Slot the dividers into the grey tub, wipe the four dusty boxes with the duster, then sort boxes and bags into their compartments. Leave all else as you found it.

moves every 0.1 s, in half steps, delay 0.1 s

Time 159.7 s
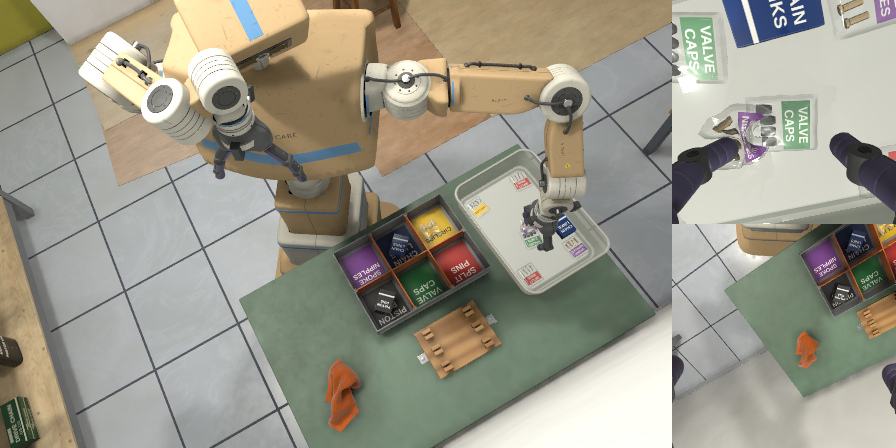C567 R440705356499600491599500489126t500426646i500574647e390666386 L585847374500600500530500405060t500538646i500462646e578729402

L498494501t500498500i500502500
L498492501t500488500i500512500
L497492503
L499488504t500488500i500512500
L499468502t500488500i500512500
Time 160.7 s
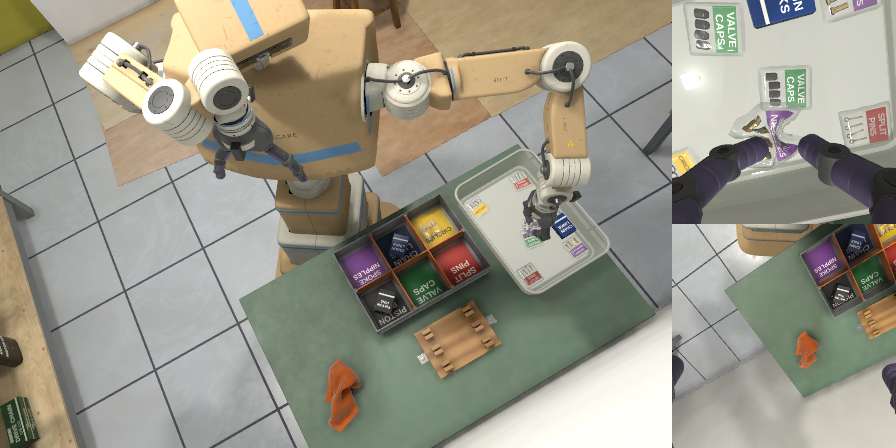C567 R440705356499600491599500489126t500426646i500574647e390666386 L580829373500600500531500405016t500516645i500484645e578724414

L363484478506494502500t500494499i500508498
L359498477506494502500t500500501i500502501
L358502478506494502500t500500501i500500501
L360502481506494502500t500497499i500505499
L360502481506494502500t500501501i500499501
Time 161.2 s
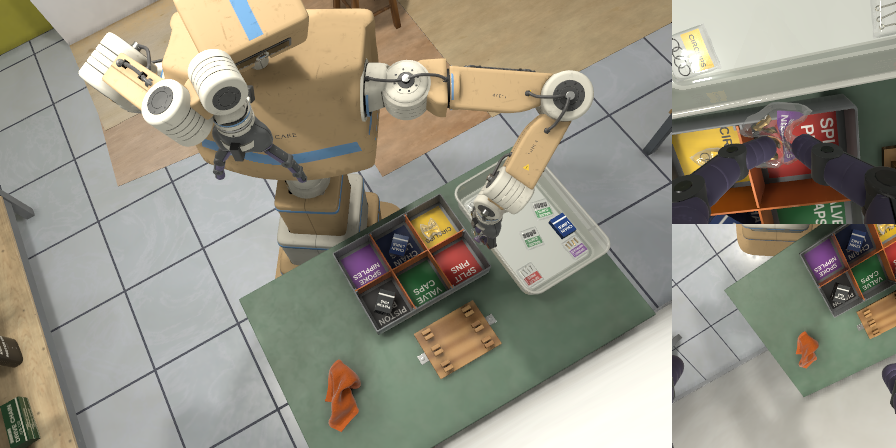C567 R440705355499600491599500489126t500426646i500574647e390666386 L545827368500600504536504407009t500513645i500487646e577727399

L358502480504492501500t500502501i500498501e447534350
L356502480504492501500t500503501i500496501e422530343
L360502479502492501500e402526354
L358502480499494502500i500499500e376522365
L357502482496494501500e360510379
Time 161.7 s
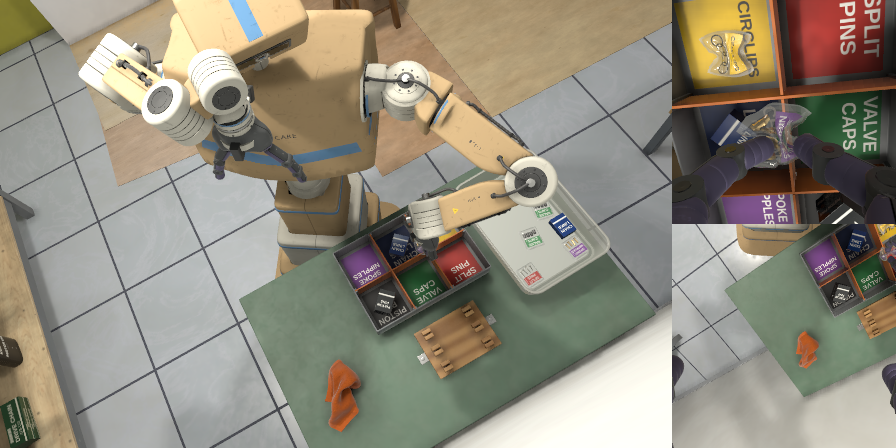C567 R440705355499600491599500489126t500426646i500574647e390666386 L509828362500600507541507409012t500514646i500486646e560735360

L360502481494494500500e348500399
L362504481492494500500
L373520485492494500500
L391538488492494500500
L426556491
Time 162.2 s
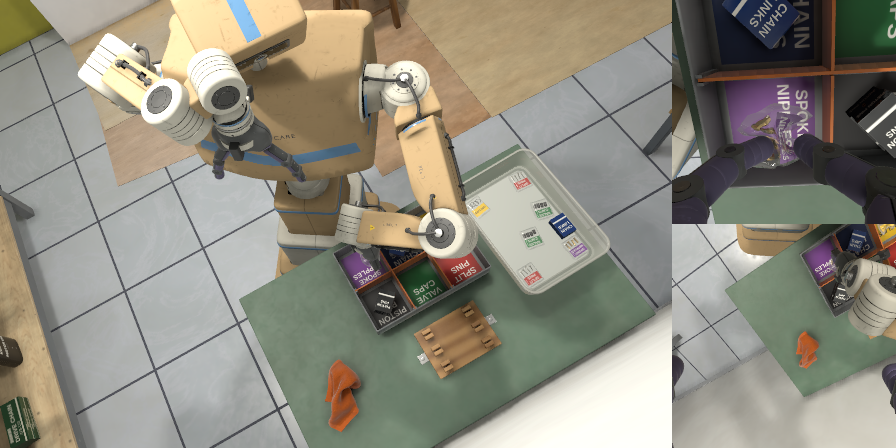C567 R440705356499600490599500489126t500426646i500574647e390666386 L475832358500600502546501411012t500514646i500486647e521739337

L455566496
L480570498
L494562500
L499554502
L501546502
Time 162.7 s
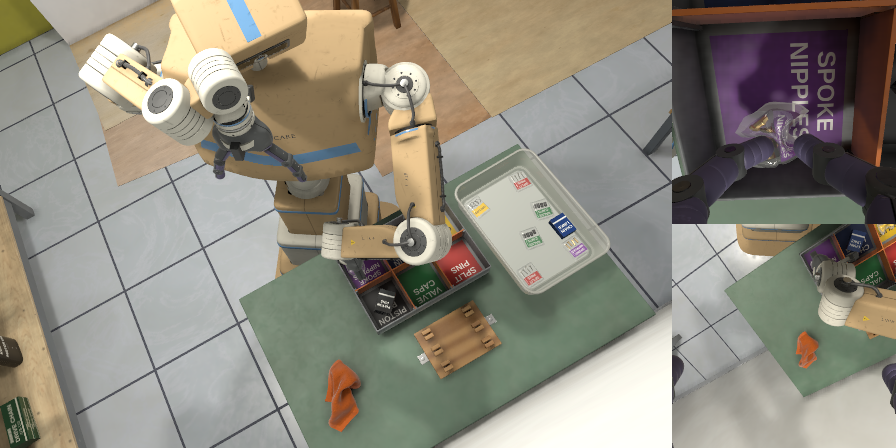C567 R440705356499600490599500489126t500426646i500574647e390666386 L467849357500600500546500411012t500514646i500486647e510751339

L499528502
hold
L499500502
hold
hold
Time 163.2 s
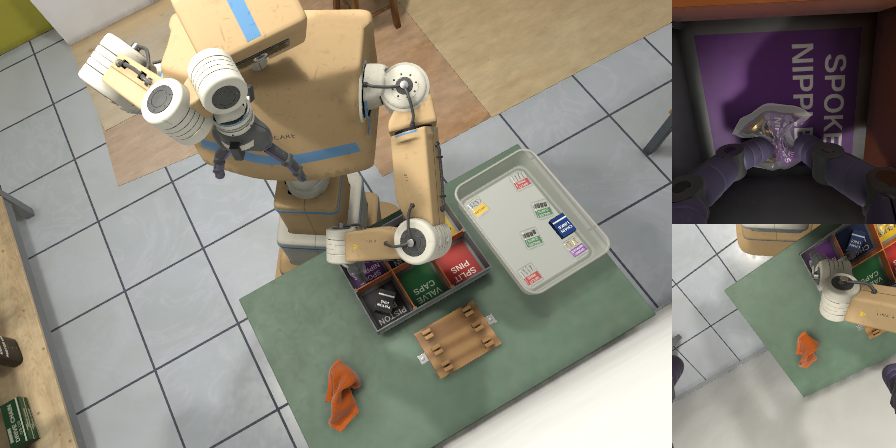C567 R440705356499600490599500489126t500426646i500574647e390666386 L467854357500600500546500411012t500514646i500486646e510756341

Lt500507500i500494501
Lt500519500i500482501
L499498502t500516500i500480500
Lt500508500i500481500
Li500484500
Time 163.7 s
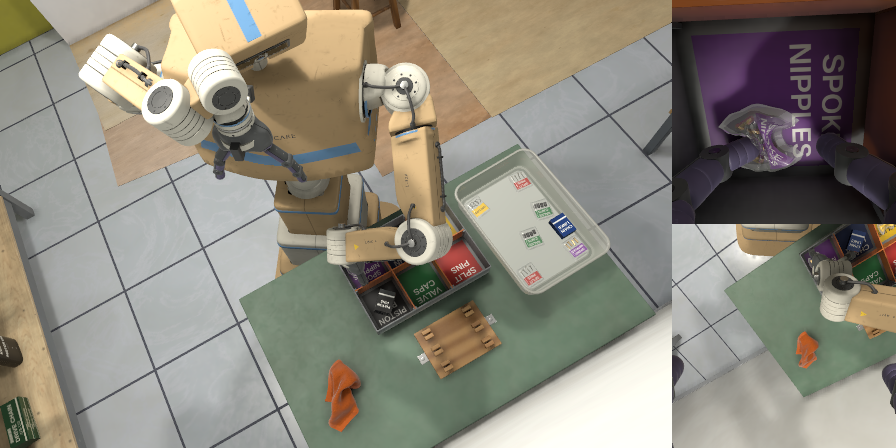C567 R440705355499600491599500489126t500426646i500574647e390666386 L467854356500600500546500411041t500531646i500473646e510756341

hold
hold
Li500497501
L498496501i500498501
Li500500501
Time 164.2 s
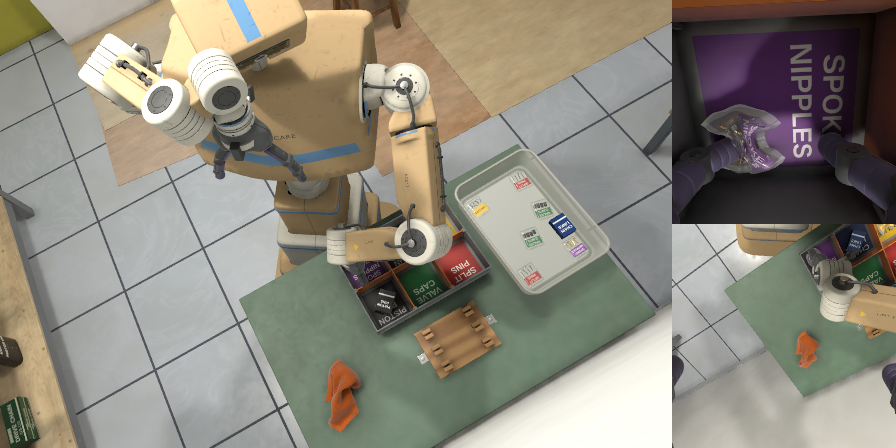C567 R440705356499600491599500489126t500426646i500574647e390666386 L467854356500600500546500411050t500530646i500464646e510756341

L499492504i500501501
L499482504i500503501
L499470502i500503500
L498460499i500505500
L498456501
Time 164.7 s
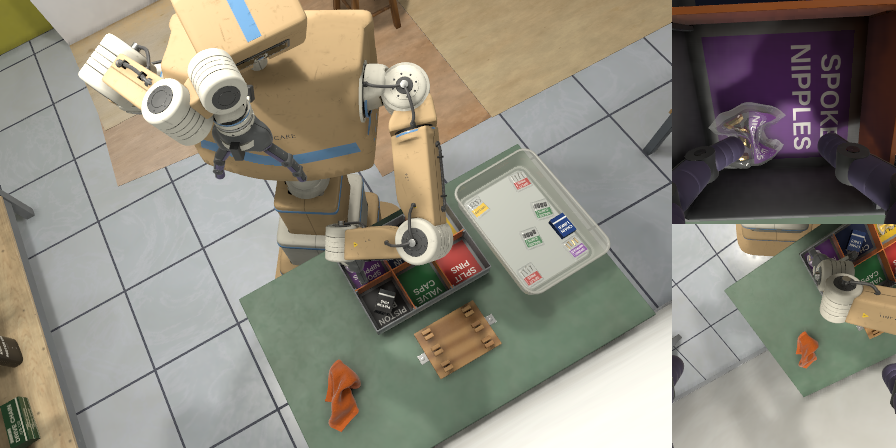C567 R440705356499600491599500489126t500426646i500574647e390666386 L467850357500600500546500411047t500530646i500467647e510754340

L498468501
hold
hold
L499498502
hold
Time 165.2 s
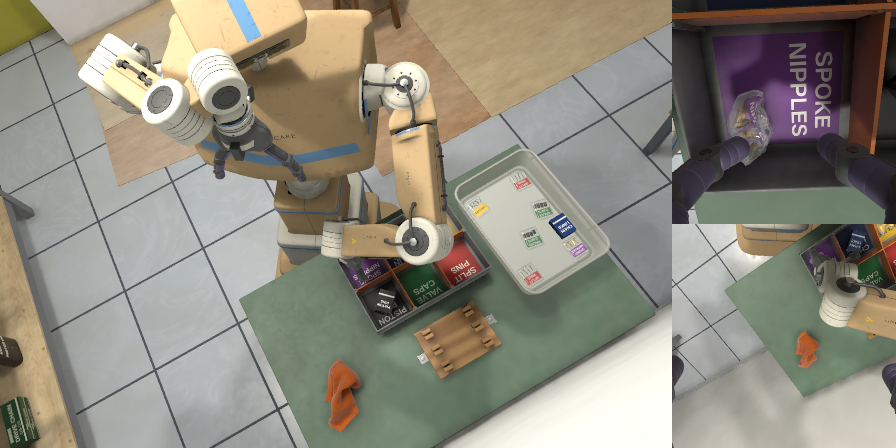C567 R440705356499600491599500489126t500426646i500574647e390666386 L467845356500600500546500411044t500530646i500470647e510751339

hold
hold
hold
hold
hold
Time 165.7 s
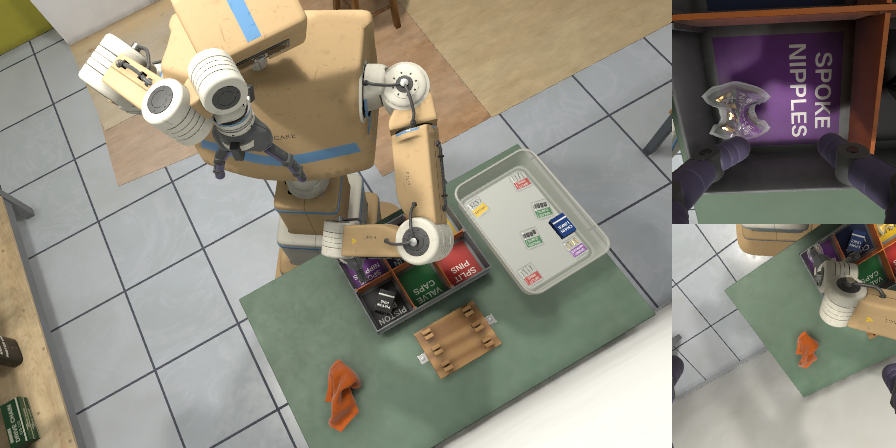C567 R440705356499600491599500489126t500426646i500574647e390666386 L467845357500600500546500411044t500530646i500470647e510751339

L498468501t500508500i500493500
L503440503i500492500e501452484
L535428508502502501500e530430483
L575434515504502499500
L610456521506504500500
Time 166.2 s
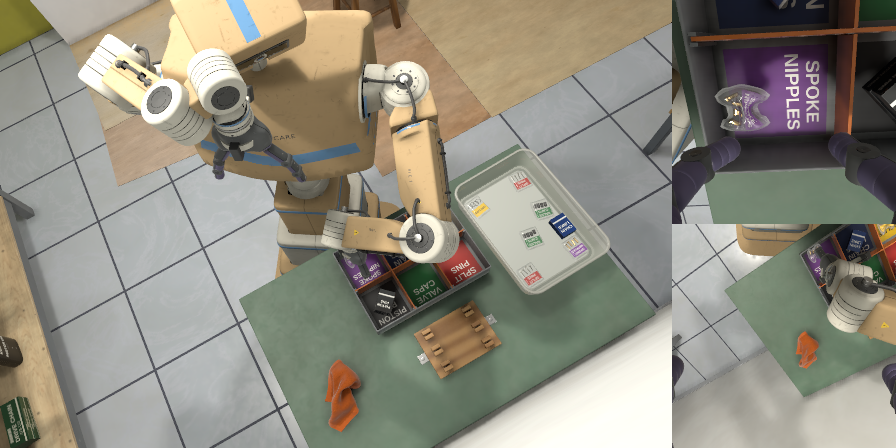C567 R440705356499600491599500489126t500426646i500574647e390666386 L472834357499600500546501411059t500538646i500463647e512742337

L633482523508506500500
L640494525510506501500
L642496526508506500500
L638496525504506499500
L640494525502506499500
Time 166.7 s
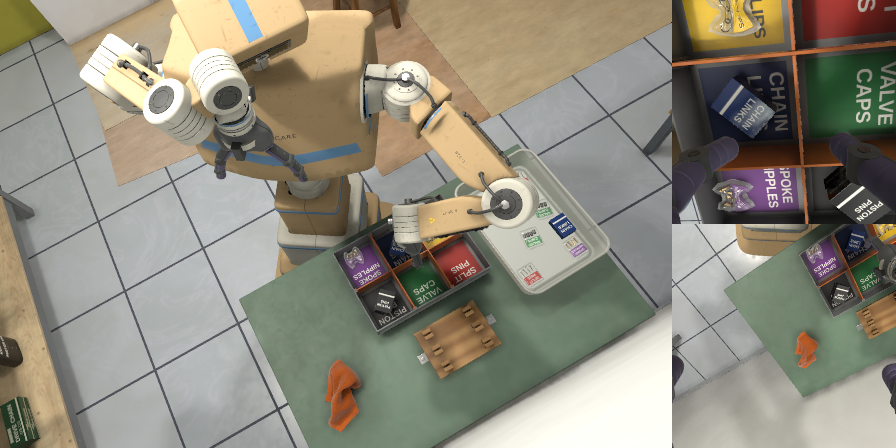C567 R440705355499600491599500489126t500426646i500574647e390666386 L506830362498600507541507409060t500538646i500462647e549735350

L638494527499506498500
L642494526496506499500
L640496525494506498500
L642496526494506498500
L640494527495508496500
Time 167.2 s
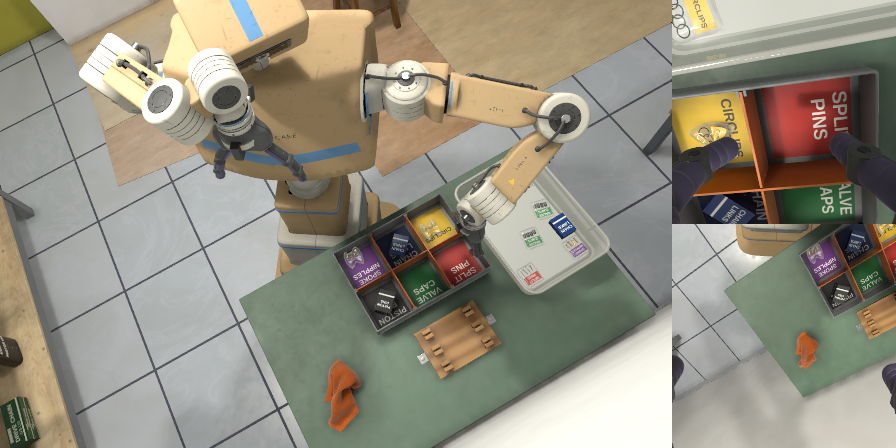C567 R440705356499600491599500489126t500426646i500574647e390666386 L543830367498600505537505407060t500538646i500462647e575729390

L640494525495508496500
L636502526495508496500e497494578
L630514525494508498500e495500548
L601542518e499506504
L573568513497502497500e501506459
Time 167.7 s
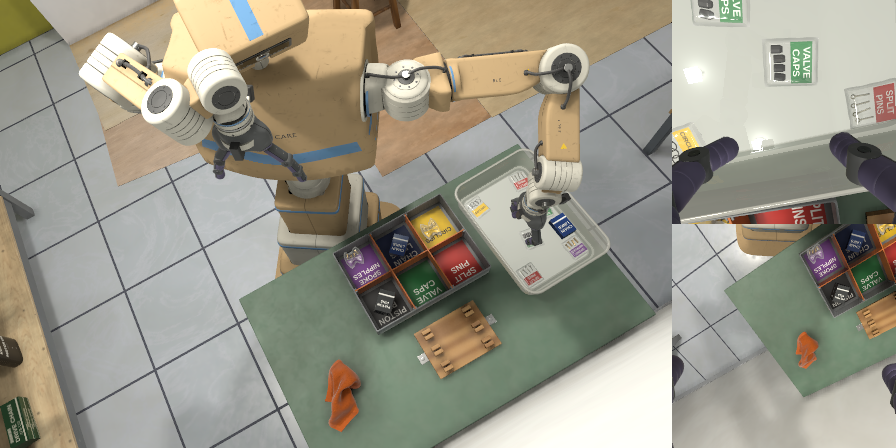C567 R440705356499600491599500489126t500426646i500574647e390666386 L578832373499600501531501405060t500538646i500462647e577727414

L540574507e503508437
L515560504e502506436
L497536503499502498500
hold
L495498503
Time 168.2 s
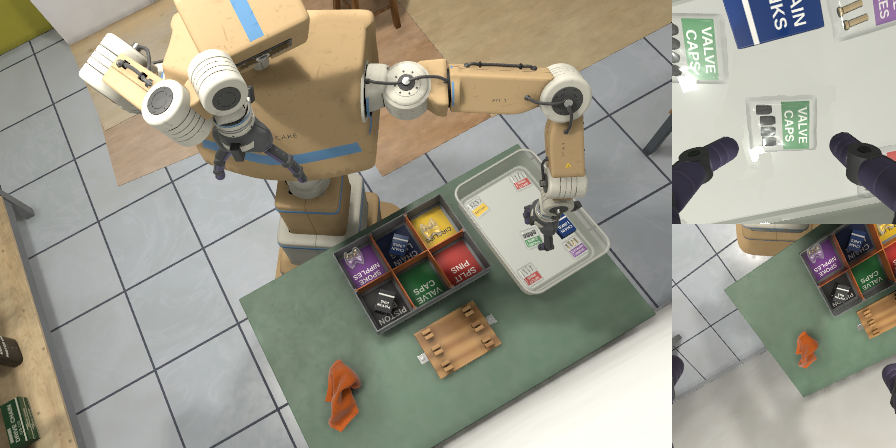C567 R440705355499600491599500489126t500426646i500574647e390666386 L585847374500600500530500405060t500538646i500462647e578729403

hold
L498500501t500494500i500506500
L499518502t500488500i500512500
L499534502t500488500i500512500
L498534501t500488500i500513500
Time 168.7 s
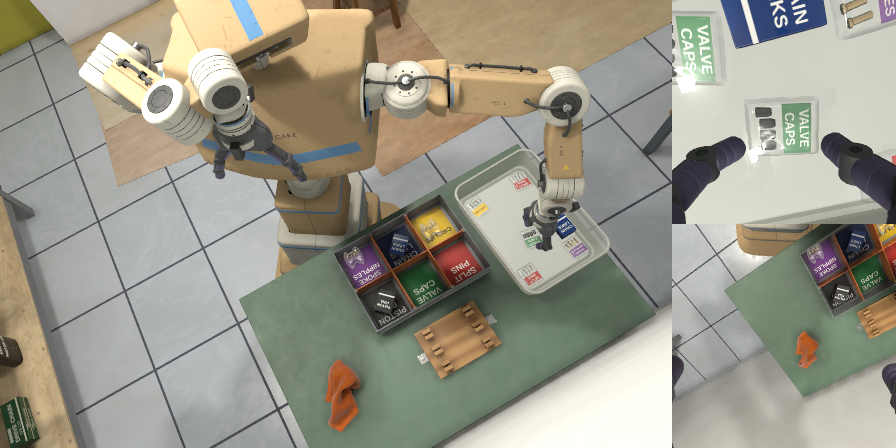C567 R440705356499600491599500489126t500426646i500574647e390666386 L585850374500600500530500405045t500530646i500469647e577729401

L497524503t500487500i500513500
L497510503t500487500i500513500
Lt500497499i500505498
L498500501500500500500t500493497i500512496
Lt500489495i500517493
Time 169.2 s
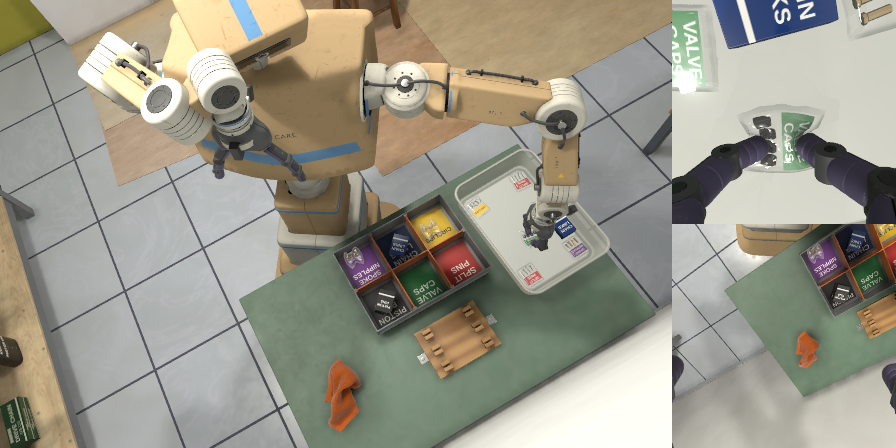C567 R440705356499600490599500489126t500426646i500574647e390666386 L585854374500600500530500405018t500517646i500483646e576732395

Lt500488496i500518494
Li500513495
Li500509497
Lt500493498
Li500510496
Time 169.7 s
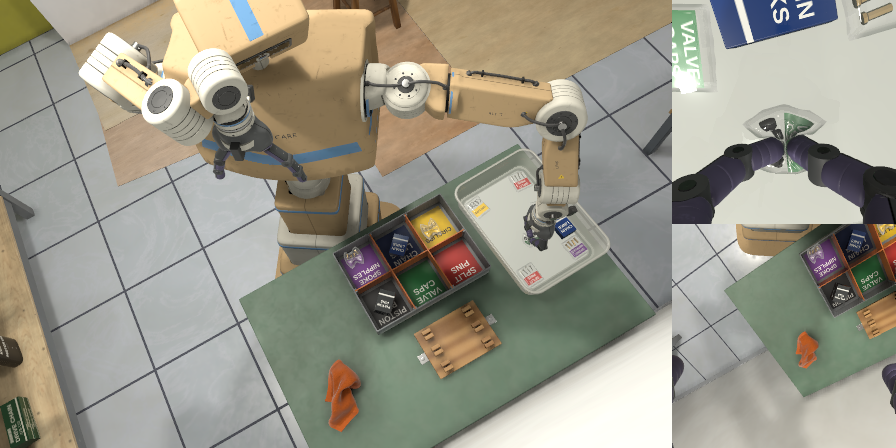C567 R440705356499600491599500489126t500426646i500574647e390666386 L585854374500600500530500405002t500510644i500492644e576732395

L499498502
L499488502t500492497
L497462503i500511496
L496430501e509468555
Re505500497 L488394499e506454573
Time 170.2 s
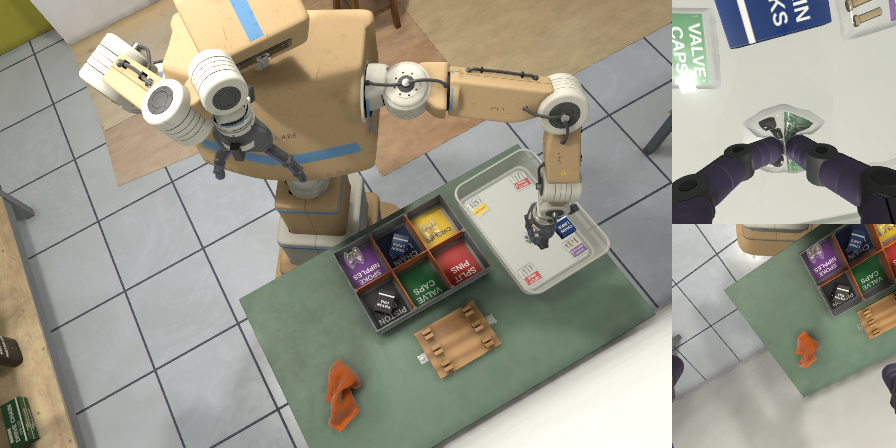C567 R440705355499600491599500489126t500426646i500574647e390666386 L585850374500600500530500405001t500510645i500492645e577731398

L471382492500498500500t500491497i500512495
L434402477500496500500
L397436460502492501500t500491496
L373470449502492501500t500491496i500513494
L363494447502492501500
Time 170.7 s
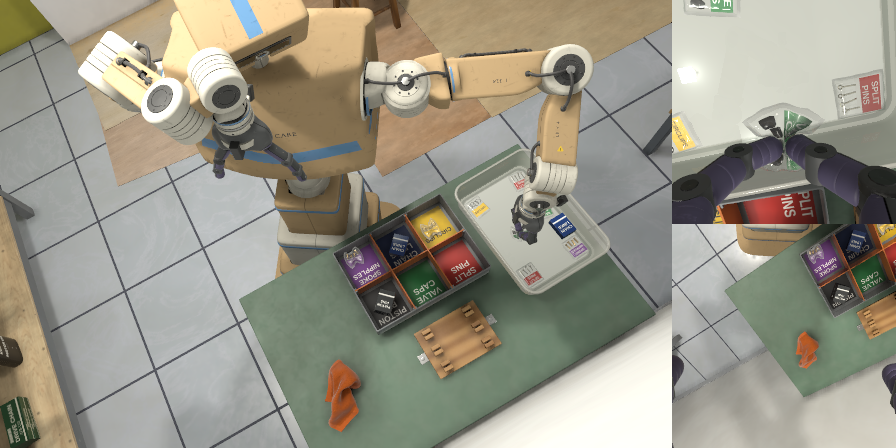C567 R440705356499600491599500489126t500426646i500574647e390665386 L570828368501600500534500406002t500509645i500491645e578723410

L360504445499492502500
L359506447499490502500
L360504450499490502500
L359504447499490502500e446538362
L361506446499490502500
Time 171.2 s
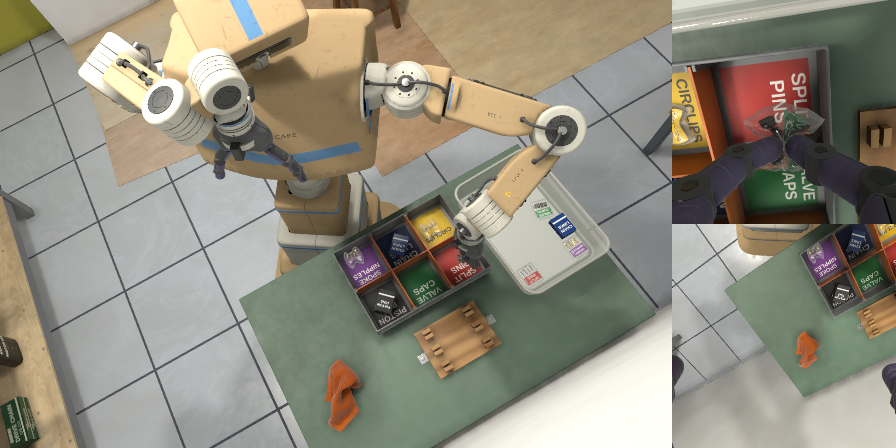C567 R440705356499600490599500489126t500426646i500574647e390665386 L534829354500600500541500409002t500509645i500491645e573732384

L369516448500490500500
L391540461
L418564473500496500500
L452578484
L479578494
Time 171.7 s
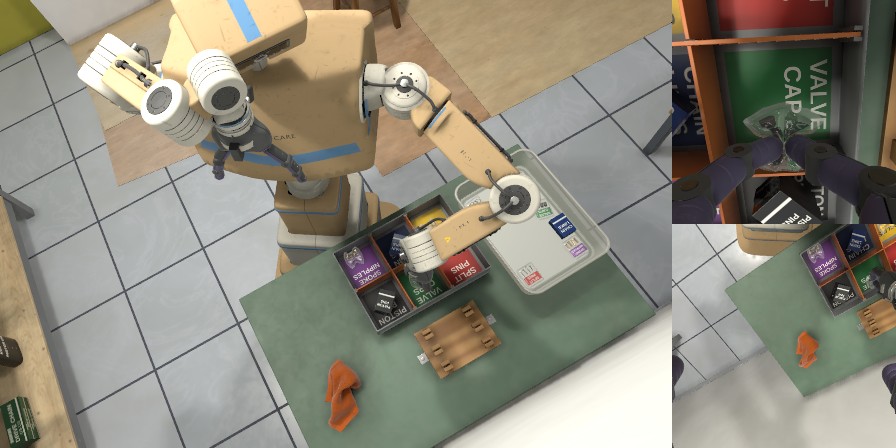C567 R440705355499600491599500489126t500426646i500574647e390666386 L507840344500600500546500411002t500509645i500491645e553742356

L496568501
L499554504
L499530502
hold
hold
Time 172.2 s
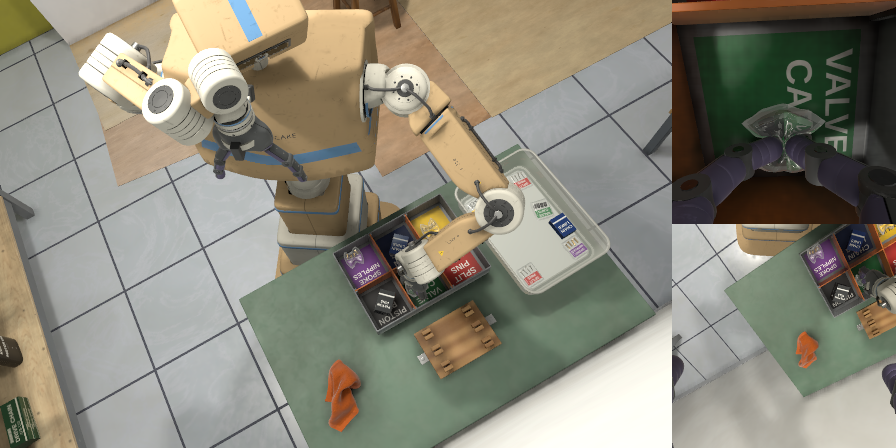C567 R440705356499600490599500489126t500426646i500574647e390666386 L505854343500600500546500411002t500509645i500491645e548752355

hold
hold
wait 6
Lt500493497i500511495
Lt500503499i500500499
Lt500515501i500485501
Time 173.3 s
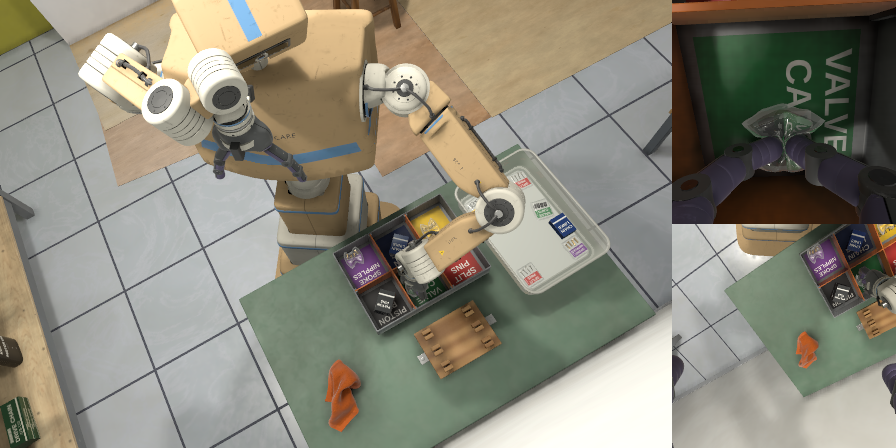C567 R440705356499600491599500489126t500426646i500574647e390666386 L506854343500600500546500411002t500509645i500491645e548752355

Lt500520501i500479502
Lt500517501i500480502
Lt500508500i500484501
Li500489500
Li500491500
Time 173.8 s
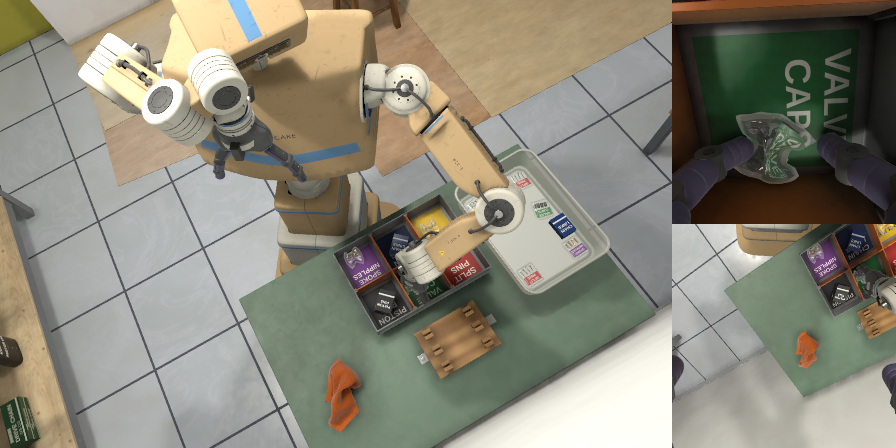C567 R440705356499600491599500489126t500426646i500574647e390666386 L506854343500600500546500411043t500530646i500471647e548752355

hold
Li500497500
L497494503
Li500500501
L499488502i500501500
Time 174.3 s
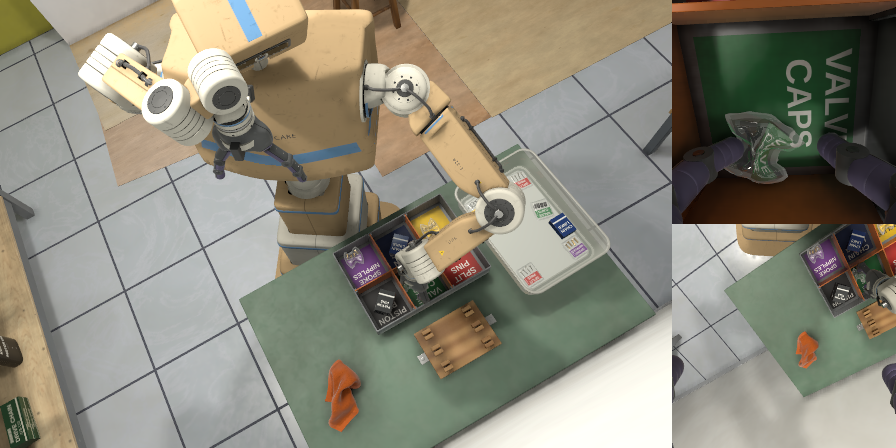C567 R440705356499600491599500489126t500426646i500574647e390666386 L505854343500600500546500411048t500530646i500466646e548752355

L499476502i500502500
L499464502i500503500
L498456501i500504500
L499462502
L498478501
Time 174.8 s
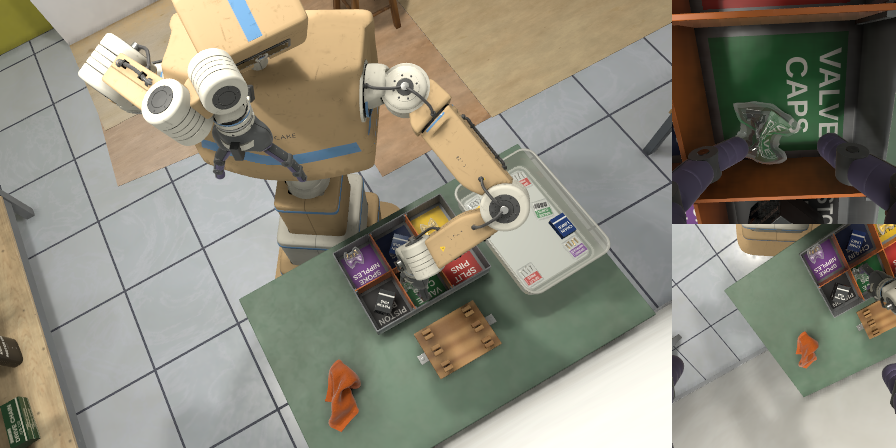C567 R440705356499600491599500489126t500426646i500574647e390666386 L506847343500600500546500411044t500530646i500469647e550749355

hold
L498496501
hold
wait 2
L499496504
hold
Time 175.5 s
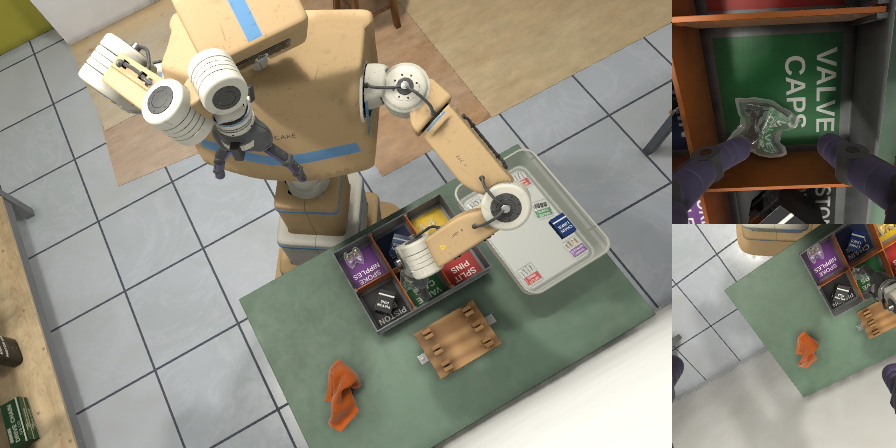C567 R440705356499600491599500489126t500426646i500574647e390666386 L506845343500600500546500411043t500530646i500470647e550748355

hold
hold
hold
hold
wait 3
L499492504t500501500i500499500
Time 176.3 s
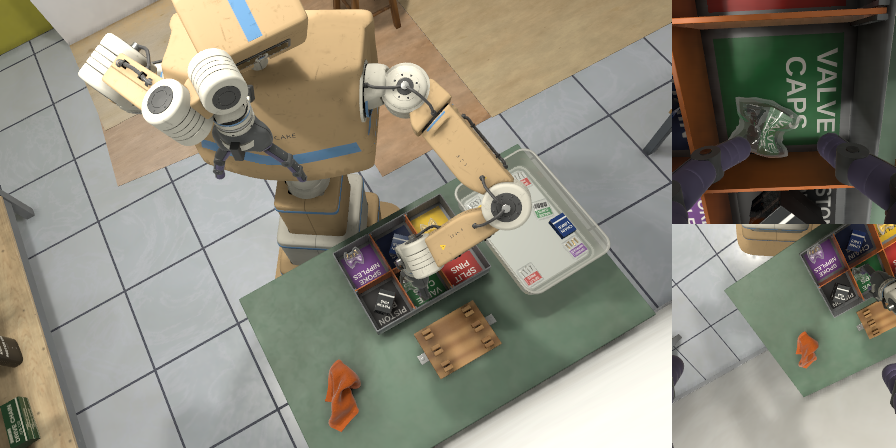C567 R440705356499600491599500489126t500426646i500574647e390666386 L506845343500600500546500411043t500530646i500470647e550747355

L499470504t500509500i500491500
L503444505
L529430521500504500500
L563430541500508500500
L593456560500512500500i500499500
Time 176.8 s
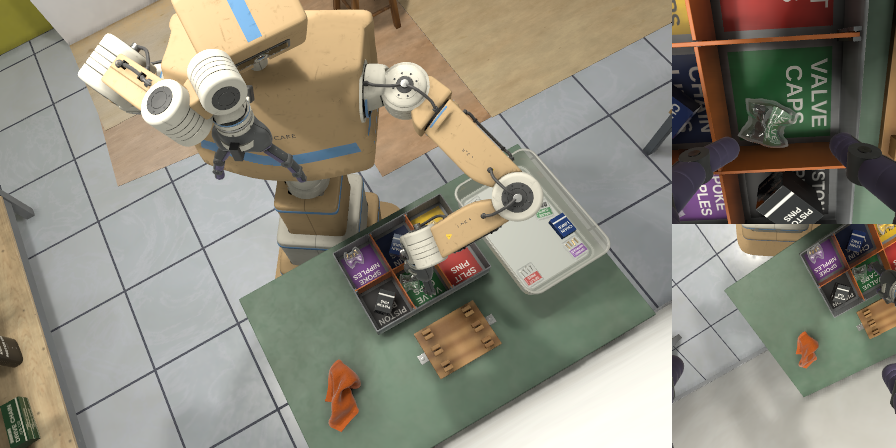C567 R440705355499600491599500489126t500426646i500574647e390666386 L510834346500600499545500411060t500539646i500462647e554742357

L613480572502514499500
L620494576502516499500
L622494574500516500500
L620494574500516500500
L622494576501518498500
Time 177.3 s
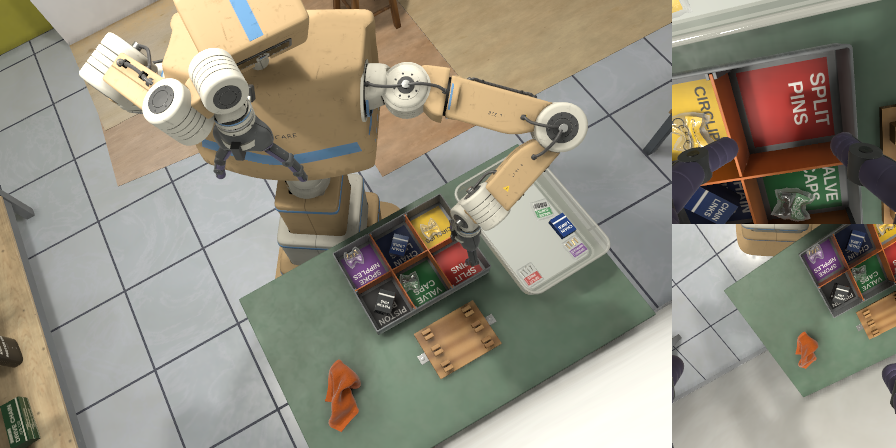C567 R440705356499600491599500489126t500426646i500574647e390666386 L540830363499600500533500406061t500539646i500462647e574732386

L620494576501518498500e511452624
L620494576500516500500e499458612
L622494576500516500500
L622494574500518500500
L617502573501520498500
